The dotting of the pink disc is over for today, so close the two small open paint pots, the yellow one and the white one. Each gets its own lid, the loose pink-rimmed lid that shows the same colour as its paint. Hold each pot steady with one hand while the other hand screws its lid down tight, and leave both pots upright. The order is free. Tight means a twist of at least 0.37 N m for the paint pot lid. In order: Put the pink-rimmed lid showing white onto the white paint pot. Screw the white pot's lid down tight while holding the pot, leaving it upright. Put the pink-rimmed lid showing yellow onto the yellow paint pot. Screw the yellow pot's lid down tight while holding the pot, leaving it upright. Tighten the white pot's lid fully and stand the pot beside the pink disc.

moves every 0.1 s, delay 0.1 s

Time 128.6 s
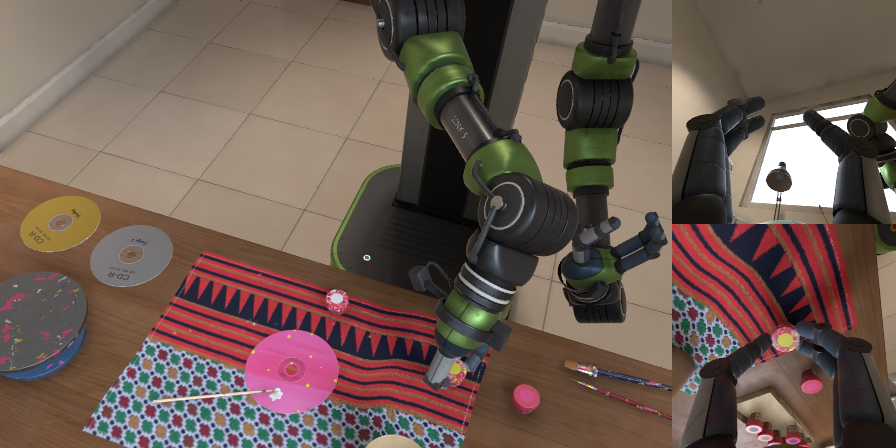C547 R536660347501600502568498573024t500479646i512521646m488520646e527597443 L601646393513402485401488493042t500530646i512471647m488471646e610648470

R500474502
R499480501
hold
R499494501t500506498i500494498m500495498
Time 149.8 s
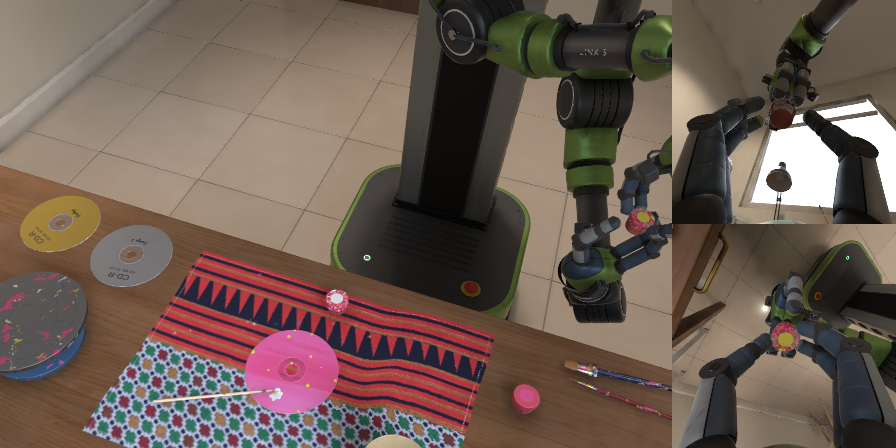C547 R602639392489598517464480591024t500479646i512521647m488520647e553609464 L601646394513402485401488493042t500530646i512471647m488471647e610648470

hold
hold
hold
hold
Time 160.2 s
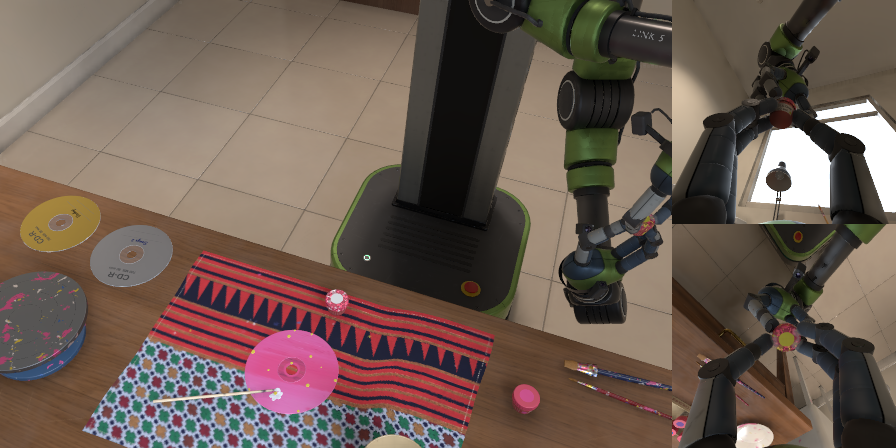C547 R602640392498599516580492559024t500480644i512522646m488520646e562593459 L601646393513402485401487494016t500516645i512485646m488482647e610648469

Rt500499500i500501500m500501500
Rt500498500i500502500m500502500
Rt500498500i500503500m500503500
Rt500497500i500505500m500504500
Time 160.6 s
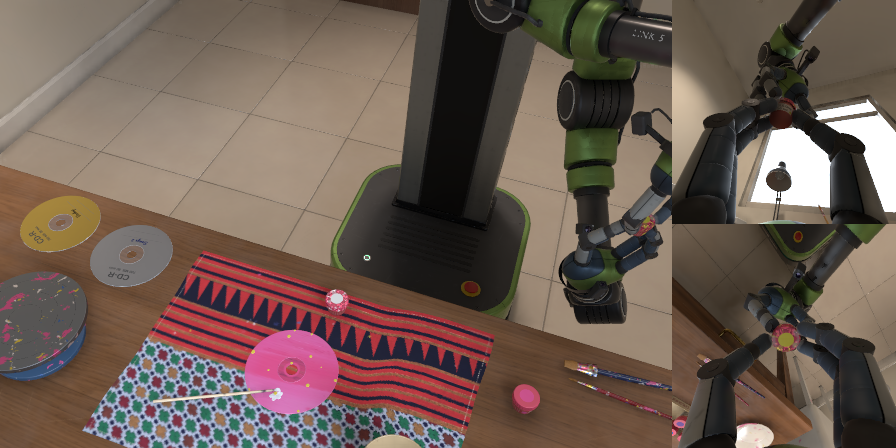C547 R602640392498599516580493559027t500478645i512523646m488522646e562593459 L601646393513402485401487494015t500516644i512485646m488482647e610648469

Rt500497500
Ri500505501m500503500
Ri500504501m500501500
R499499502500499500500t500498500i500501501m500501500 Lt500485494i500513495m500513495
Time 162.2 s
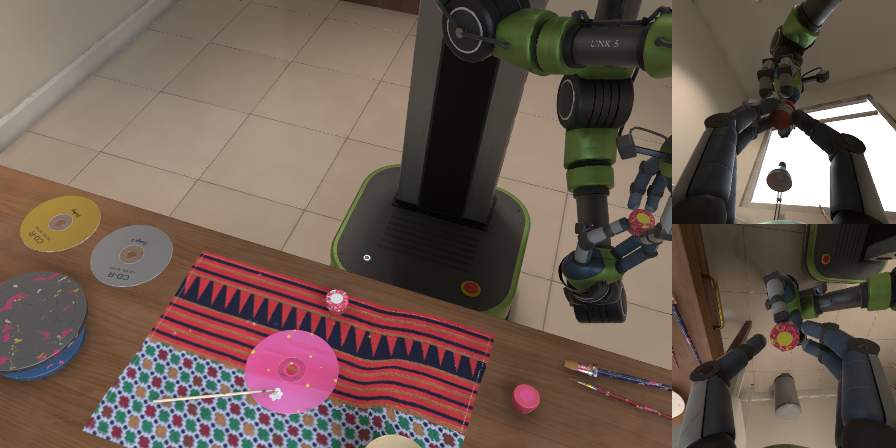C547 R603640392497599512510488599039t500472645i512527646m488527646e554611466 L601646394513402485401488493015t500516644i512486646m488482646e610648470

R500499501502462496500
R500499501501468496500
R500499501501476497500
R500499501500486498500
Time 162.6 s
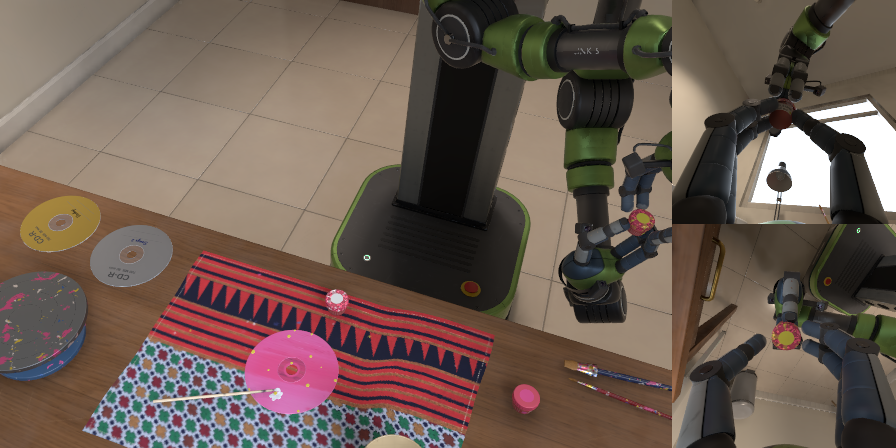C547 R603640392496599513472487595039t500472645i512527646m488527646e551613466 L601646393513402485401488493015t500516644i512486646m488482646e610648470

R500499501500493499500
hold
hold
hold
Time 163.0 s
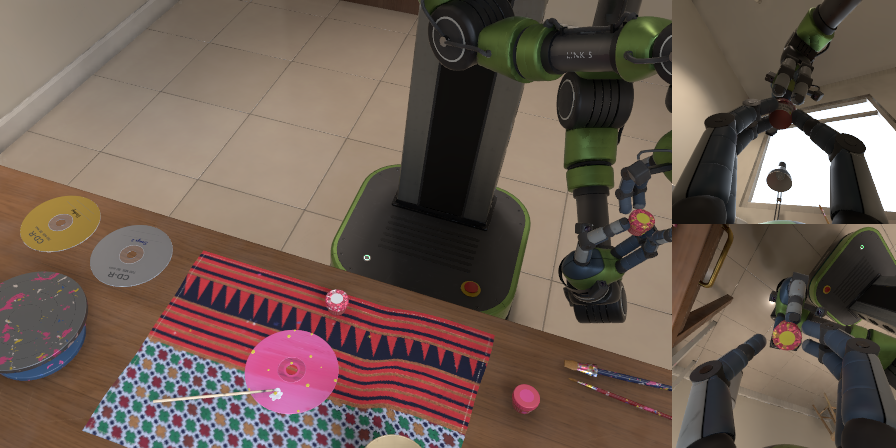C547 R603640391496599513463487592039t500472645i512527646m488527646e551613466 L601646394513402485401488493015t500516644i512486646m488482646e610648470

hold
hold
hold
hold
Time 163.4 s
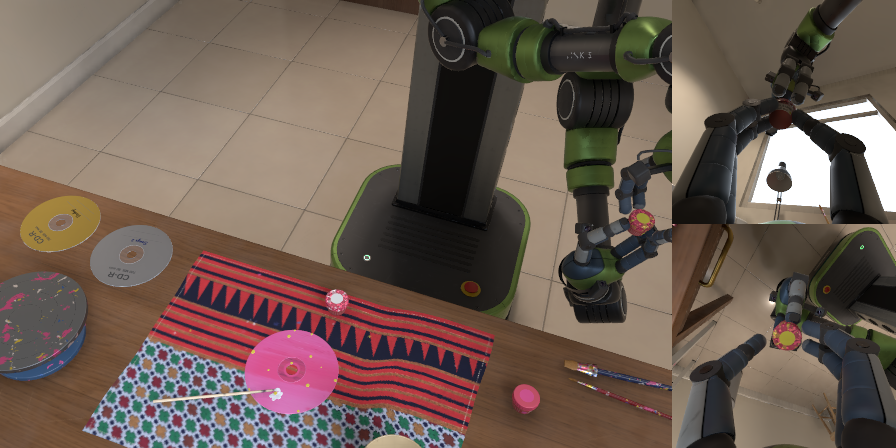C547 R603640391496599513463487592039t500472645i512527646m488527646e550613466 L601646394513402485401488493015t500516644i512486646m488482646e610648470

R499499501
hold
hold
hold
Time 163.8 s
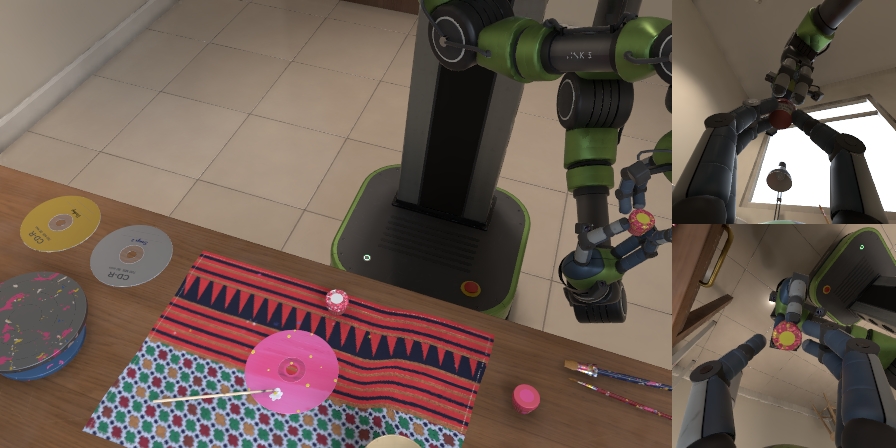C547 R603640391496599513463487592039t500472645i512527646m488527646e550613466 L601646394513402485401488493015t500516644i512486646m488482646e610648470

hold
hold
R499499501502500498500t500504500i500495500m500496500
R498499501504500497500
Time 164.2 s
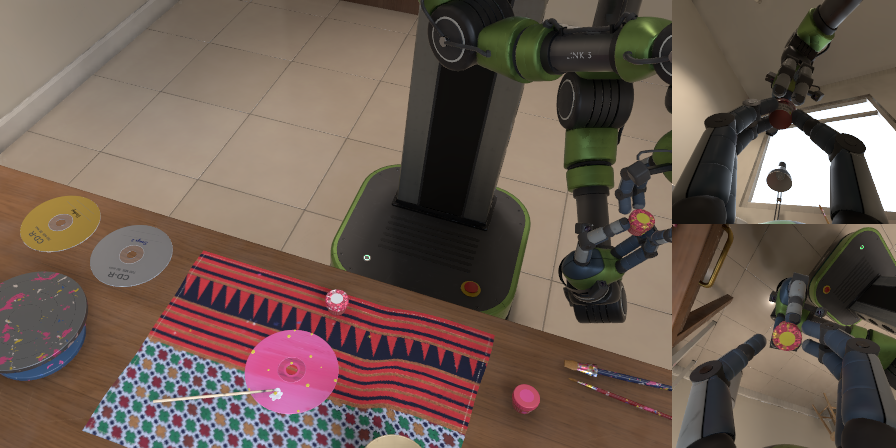C547 R603640391496599513463487592039t500472645i512527646m488527646e550613466 L601646394513402485401488493015t500516644i512486646m488482646e610648470

R497499501505500497500i500495500m500496500
R497499501505500497500t500504500i500501500m500496500
Rt500504500i500501500m500496500
Rm500496500
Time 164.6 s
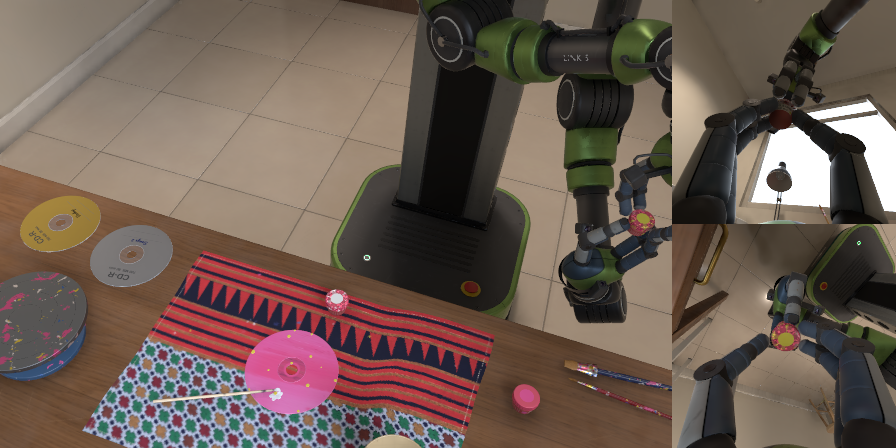C547 R602640392499598518463483591030t500477645i512524647m488522646e549612464 L601646393513402485401488493015t500516644i512486646m488482646e610648470

R499499501501502500500t500504500m500496500
R499499501500504501500t500502499i500497499m500498499
R499499501500513502500t500505499i500495499m500496499
R499499501499521503500t500506498i500494499m500495498
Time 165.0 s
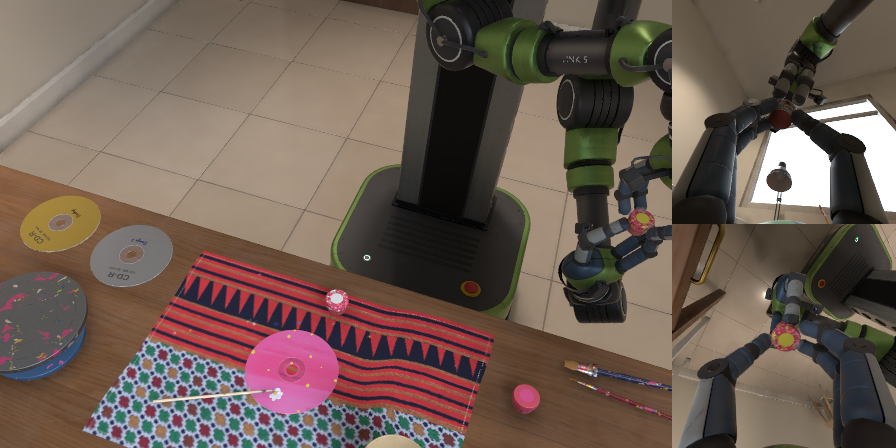C547 R602640391500598519465482592027t500478645i512524646m488521647e550612464 L601646394513402485401488493015t500516644i512486646m488482646e610648470

R499499501499530505500t500505499
R499499501499536506500t500506498m500494498
R499499501499539506500t500507498i500495499m500492498
R499499501499540506500t500508497
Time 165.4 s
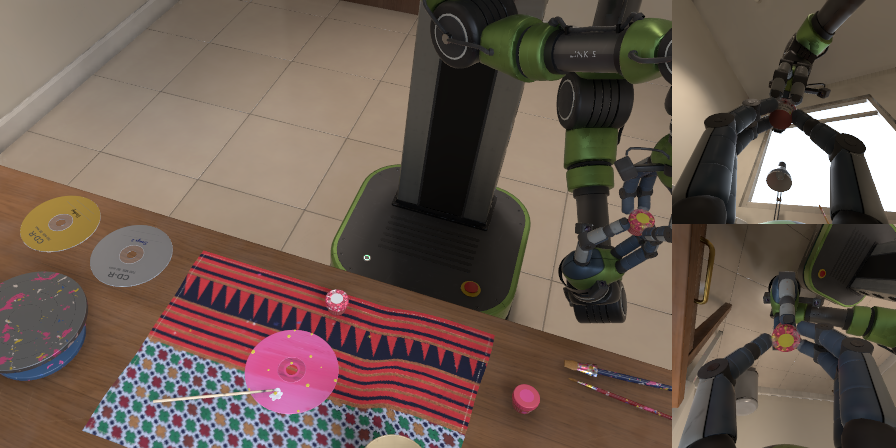C547 R602640391501598518495482598025t500479645i512522646m488521646e552610464 L601646394513402485401488493015t500516644i512485646m488482646e610648470

R498500501499541507500t500510497i500493498m500490498
R498500501499541507500t500511496m500488496
R499500501499541507500i500492497m500485495
R499500501499541507500m500483495
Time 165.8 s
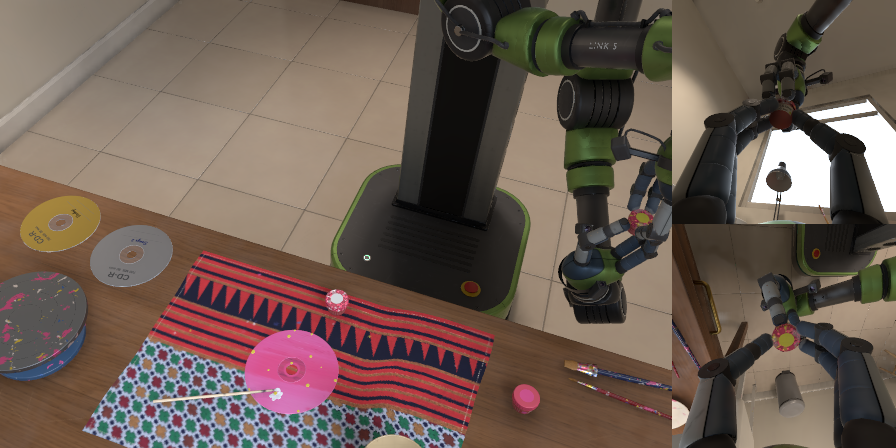C547 R602640391502598518538483591025t500480644i512522646m488522647e556605463 L601646394513402485401488494015t500516644i512486646m488482646e610648469

R499499502499539507500t500509497i500492498m500491498
R499499502499536506500t500507498i500495499m500494499
R498499502499528505500
R499499502500519503500t500508498i500494499m500493498
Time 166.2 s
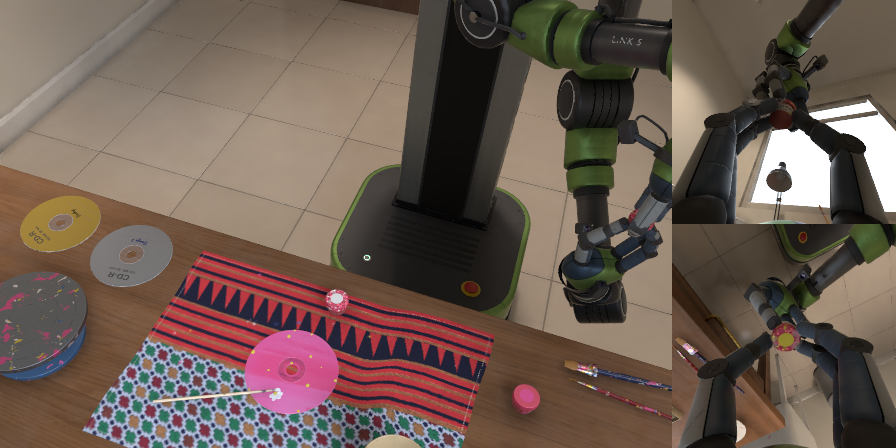C547 R602640392502599516572487569024t500480645i512521646m488520646e559598460 L601646394513402485401488493015t500516644i512485646m488482646e610648470

Rt500510497i500494498m500491497
Rt500511496i500493498m500490497
Rt500512496
R499500501499501500500m500490497
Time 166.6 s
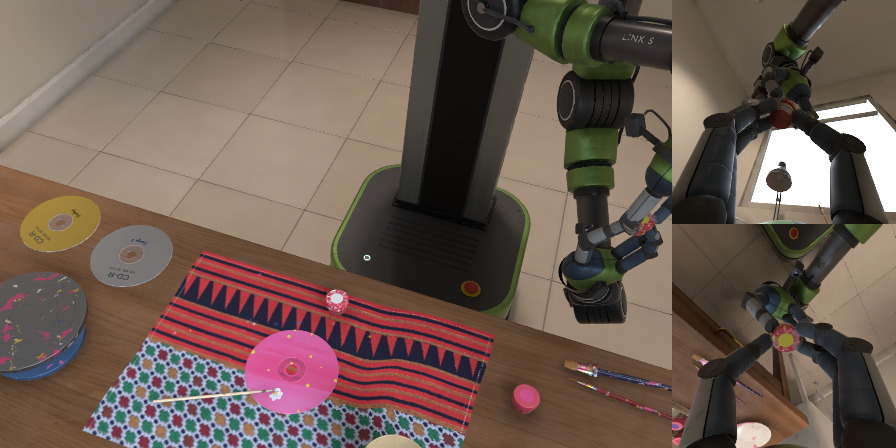C547 R601640392502599516580488559024t500480645i512521646m488520646e560596460 L601646393513402485401487494015t500516644i512485646m488482646e610648469

hold
hold
hold
Rt500509498i500495499m500492498
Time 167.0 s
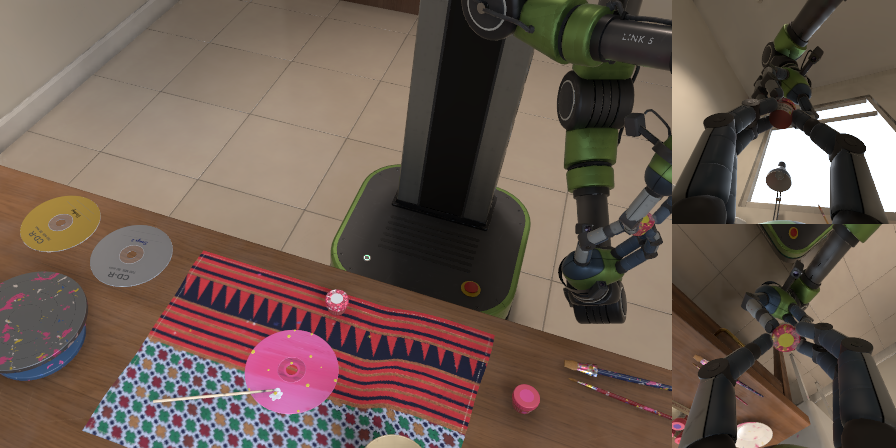C547 R601640392502599516580489559024t500480645i512521646m488520646e560596460 L601646393513402485401487494015t500516644i512485646m488482646e610648469

R500500500t500503499i500498499m500497499
Rt500499500i500501500m500501500
Rt500498500i500502500m500502500
Rt500497500i500504501m500503500
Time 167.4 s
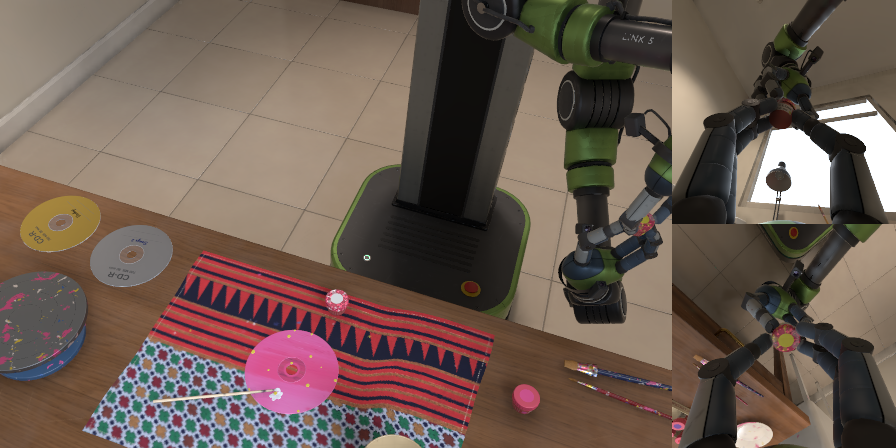C547 R601640392502599516580489559026t500478645i512522646m488522647e560596460 L601646393513402485401487494015t500515644i512485647m488482646e610648469

Rt500496500i500505501m500504500
Rt500495500i500507501m500505500
Rt500496500i500508501
Rt500497500i500509501m500502500
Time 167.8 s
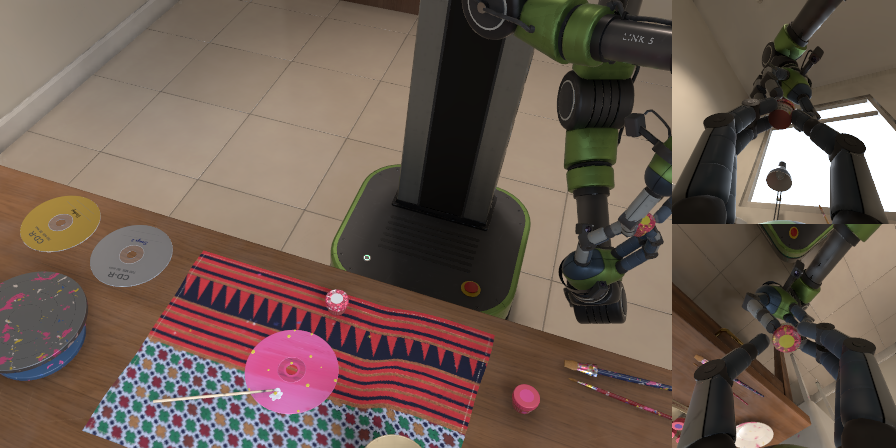C547 R601640392502599516580489559034t500474645i512524646m488526647e560596459 L601646393513402485401487493015t500515644i512485647m488482646e610648469

Ri500508501
Ri500503500 Lt500486495i500513495m500514496
R500499502500498499500i500497500
R500499502499495499500
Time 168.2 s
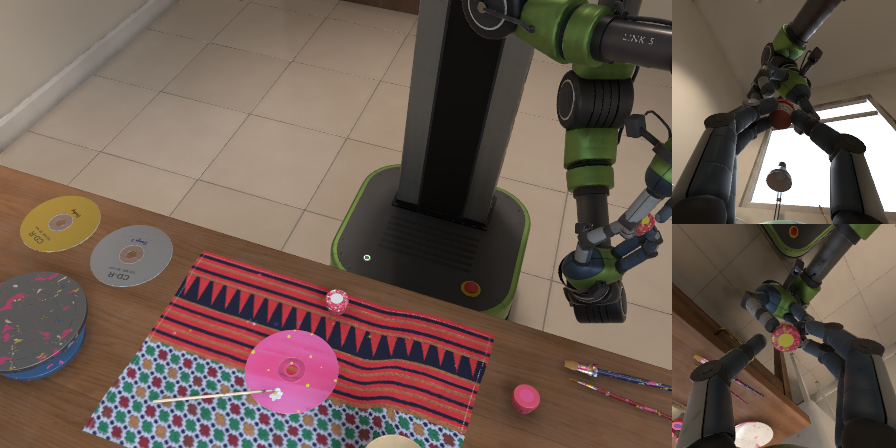C547 R602640391502599515580489559041t500472645i512532647m488527647e560596460 L601646393513402485401488493015t500516644i512485646m488482647e610648470

R500499501498487498500 Lt500484494i500514495m500514495
R500500501497478497500
R501500501497469496500
R501499501498464495500 Lt500483492i500514494m500515494
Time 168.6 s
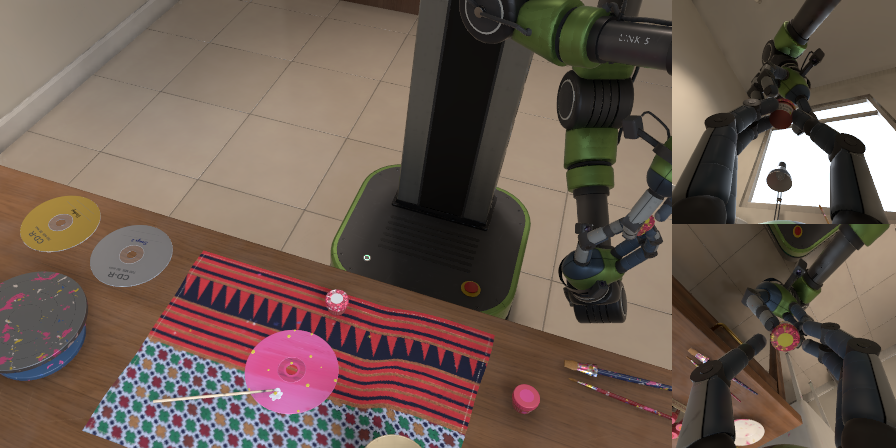C547 R602640391502599514571488570039t500472645i512528647m488527647e559601462 L601646393513402485401488493015t500516645i512486646m488482647e610648470

R500499501499462495500
R500499501500461495500
R500500501500461495500
R500499501500460495500
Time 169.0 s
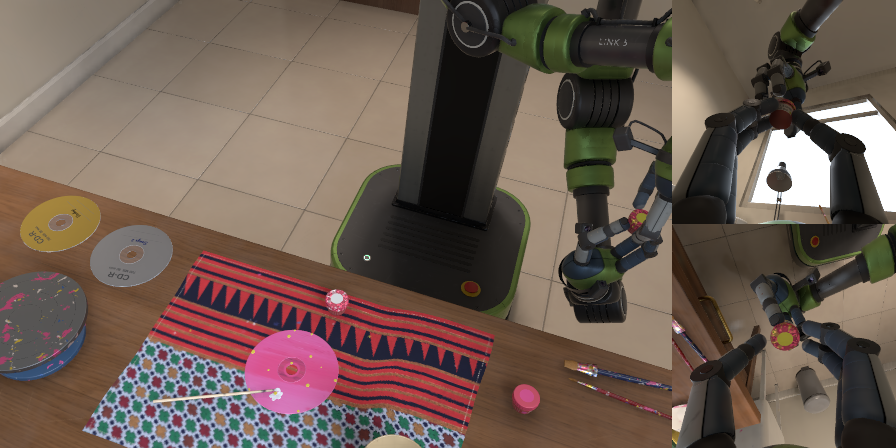C547 R602640391502599514537486592039t500472645i512528647m488527647e555608464 L601646394513402485401488493015t500516644i512486646m488482647e610648470

R500500501500460495500
R500499501500460495500
R500499501500462495500
R500499500500464495500
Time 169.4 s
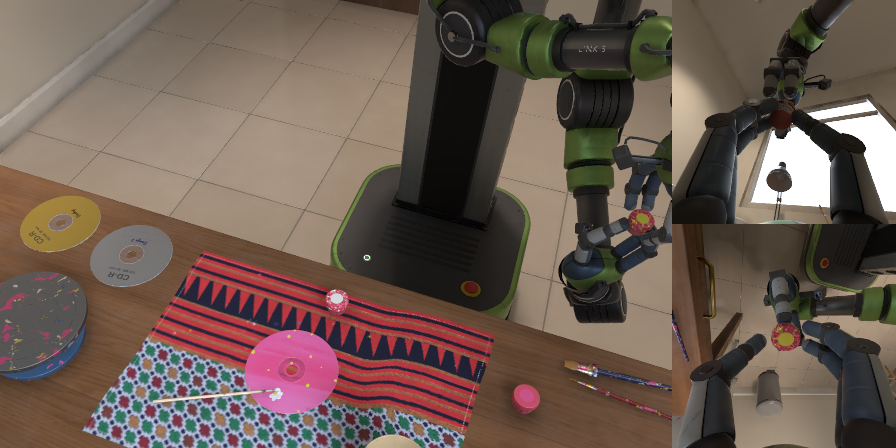C547 R602640392500599515495485599039t500472645i512528647m488527647e552612465 L601646394513402485401488493015t500516644i512486646m488482647e610648470

R500499501500471496500
R500499501500480497500
R500499501500489498500
R499499501
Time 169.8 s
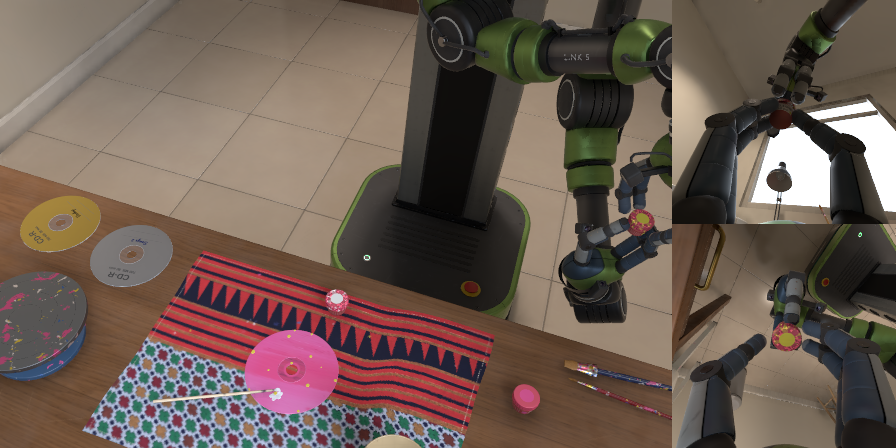C547 R603640391500599516466485593039t500472645i512528647m488527647e550613465 L601646393513402485401488493015t500516644i512486646m488482647e610648470

R499499501500498499500
hold
hold
hold
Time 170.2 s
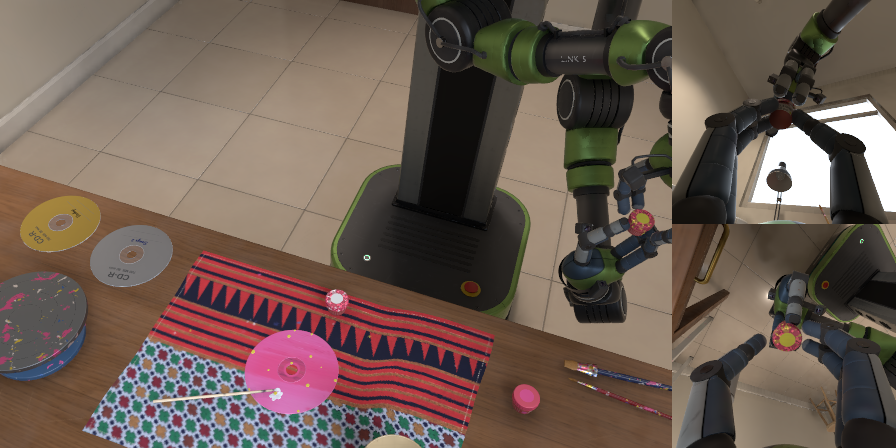C547 R603640391500599516463486592039t500472645i512528647m488527647e549613465 L601646393513402485401488493015t500516644i512486646m488482647e610648470

R499498501501500500500t500504500i500495500m500495500
hold
R499498501502500500500t500504500i500495500m500495500
Rt500504500i500495500m500495500
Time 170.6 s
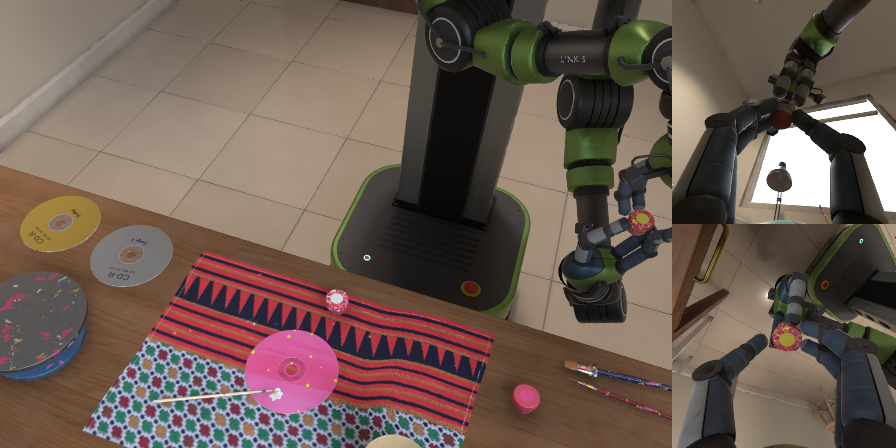C547 R602640391500599516463485592032t500475645i512525647m488524647e549613464 L601646394513402485401488493015t500516644i512486646m488482647e610648470

Rt500504500i500500499m500495500
Rt500504500i500501500m500499500
R499499501500503501500t500504501i500501500
R499499501500507501500t500502500i500497500m500496499
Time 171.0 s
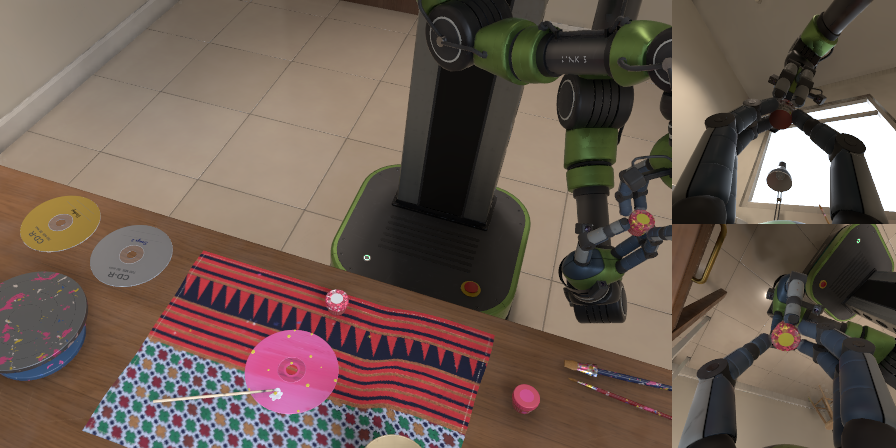C547 R602640391500598518463484591027t500479645i512524646m488522647e549612464 L601646393513402485401488493015t500516644i512486646m488482647e610648470

R499499502500516503500t500506497i500493498m500491497
R499500502500525504500t500509496i500491498m500488497
R499500501499532505500t500511495i500491497m500488496
R499500501499537506500t500512495i500490497m500487496
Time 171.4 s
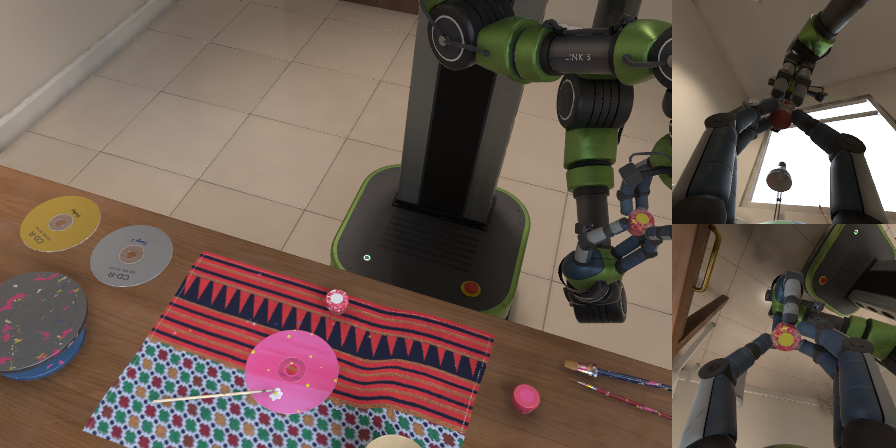C547 R602640392500598518479482596025t500480645i512522646m488521647e551611464 L601646394513402485401488493015t500516644i512485646m488482647e610648470

R499500501499539506500t500514495i500489497m500485495
R499500501499540506500t500515494i500488496m500483494
R498500501499540506500t500516494i500487496m500482494
R498500501499538506500
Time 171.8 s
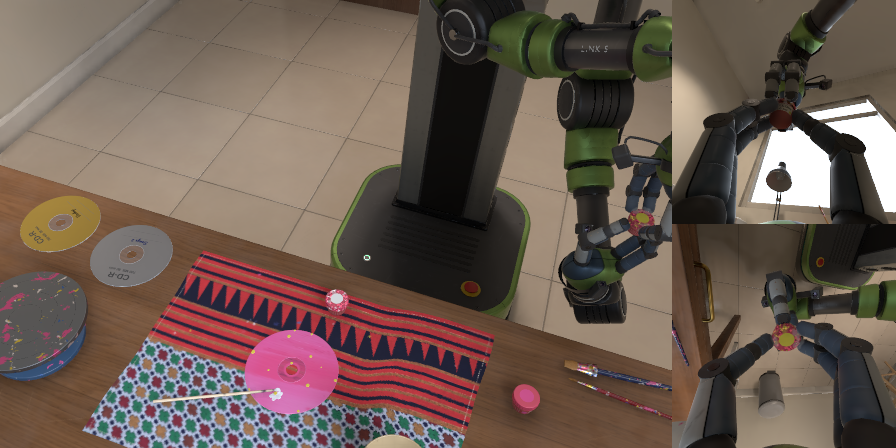C547 R602640392502598518519482596024t500481644i512522646m488523647e554608464 L601646393513402485401487494015t500516644i512485646m488482647e610648469

R499499501499532505500m500479493
R499500501499525504500i500488496
R499499502499515503500i500487496m500485496
R499499502499508502500
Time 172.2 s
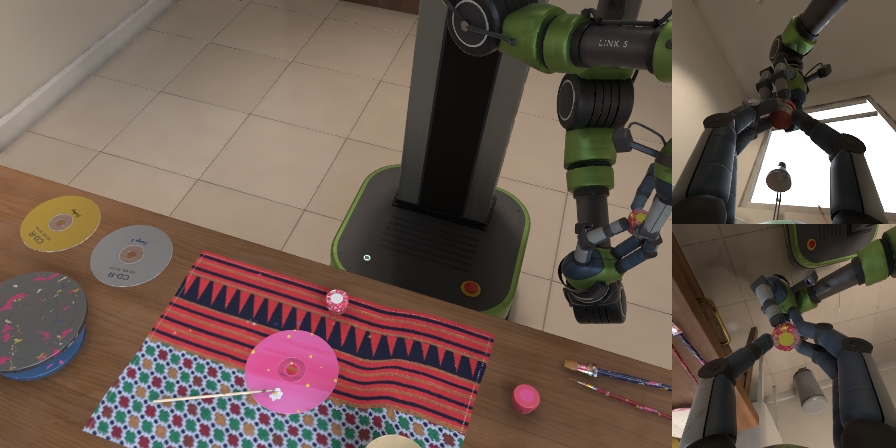C547 R602640391503599516550484585023t500481644i512522646m488519646e557604462 L601646394513402485401487494015t500516644i512485646m488482647e610648470

hold
Rm500486495
hold
hold
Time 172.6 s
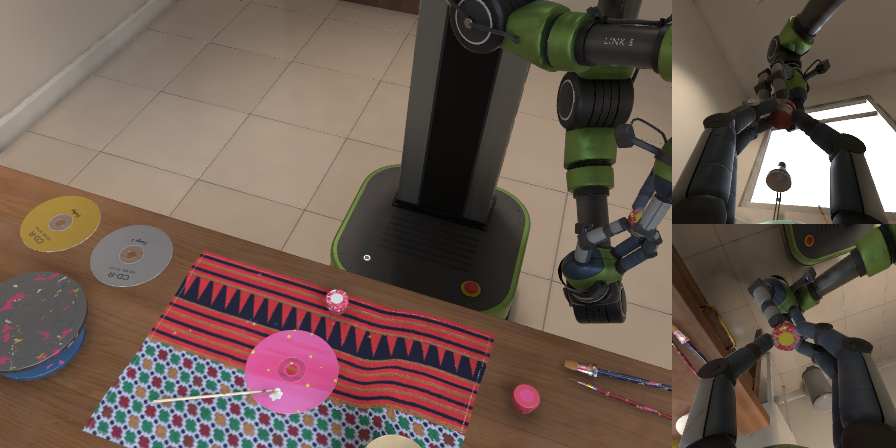C547 R602640391502599516554486583022t500481644i512521646m488519646e557604462 L601646394513402485401488494015t500516644i512485646m488482647e610648470

R499500501500505501500t500518493i500486495m500485495
R499500501500510502500i500485495
R499501502500518503500
R499501502500524504500
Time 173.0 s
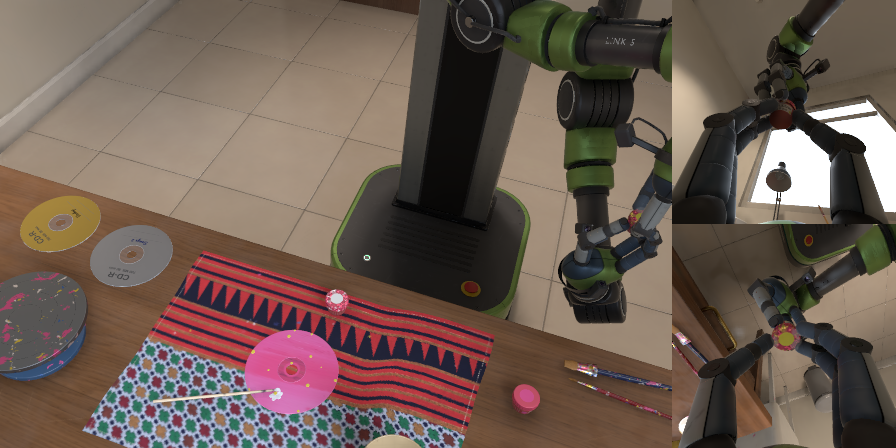C547 R602640391502599516558486580022t500481644i512521646m488519646e558602462 L601646394513402485401488494015t500516644i512485646m488482646e610648470

R499501502499523503500
R499500502499520503500
hold
hold
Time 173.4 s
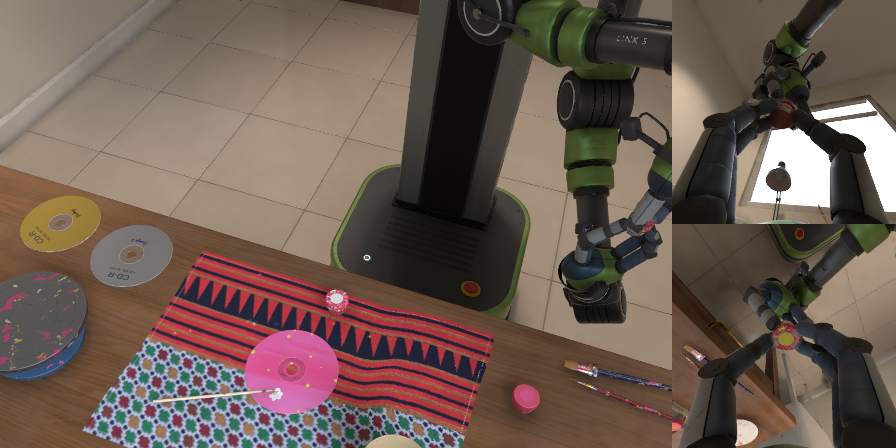C547 R602640392502599515575488565022t500481644i512521646m488520646e560598460 L601647394513402485401487494015t500516644i512485646m488482646e610648469

Ri500486495m500483494
hold
hold
hold
